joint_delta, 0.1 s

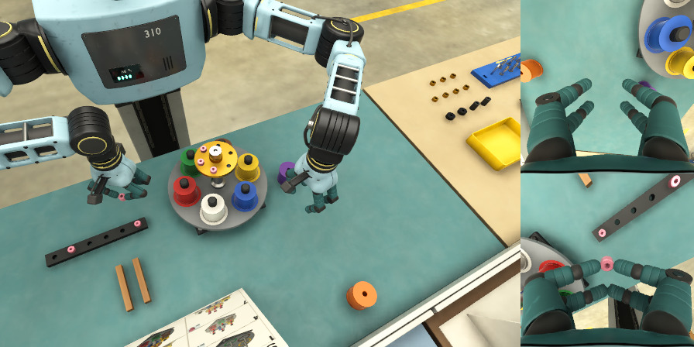R joints 94 52 -98 138 -92 86 29, 316 -138 120, 1 -1 -100, -55 -84 0, 13, tips 19 -15 109, 19 15 109, -19 7 108, -19 -7 108. L joints 89 46 -81 89 -91 98 -127, 522 227 179, 0 0 -100, -98 -18 0, 40, tips 19 28 131, 19 -29 131, -19 -28 131, -19 28 131. Torso joints 730. Base. Camera 751 -51 783, -45 29 -84, 44 89 7

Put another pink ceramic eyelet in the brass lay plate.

R533347552443579518613498t500501500i500499499m500499499r500501499 L499501500501500499500499i500500500m500499500r500500500 B500500500
